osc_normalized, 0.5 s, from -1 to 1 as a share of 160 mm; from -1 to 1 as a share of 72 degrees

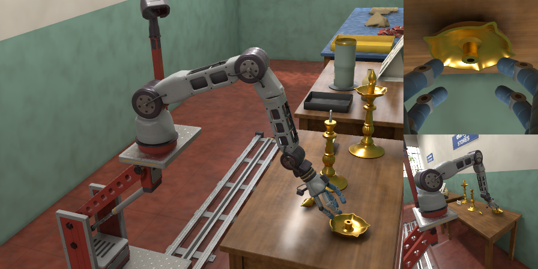R 912 58 830, 68 -2 -74, 2 100 0, 59, tips 19 -37 147, 18 37 147, -18 37 146, -18 -37 146. Base. Camera 1136 -1491 1844, -40 82 -41, 91 41 -7

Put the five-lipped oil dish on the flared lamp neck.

[0.310, -0.009, -0.258, 0.000, 0.000, 0.000, 0.38, 0.000, 0.042, -0.003, 0.000, -0.047, -0.006, 0.000, -0.044, -0.003, 0.000, 0.044, -0.003, 0.000, 0.000, 0.000]
